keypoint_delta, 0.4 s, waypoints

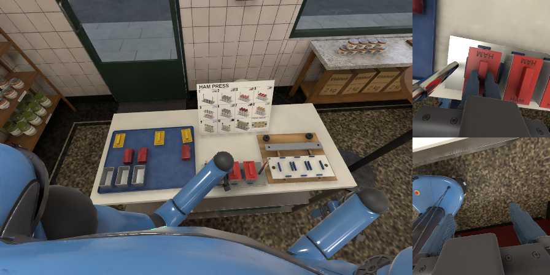R 490 762 127, 0 100 0, 100 0 5, 94. L 59 791 328, -2 97 26, 100 0 5, 13. Base. Camera 1744, 0 84 55, 100 0 0

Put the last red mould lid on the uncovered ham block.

L499508500493500500507500501
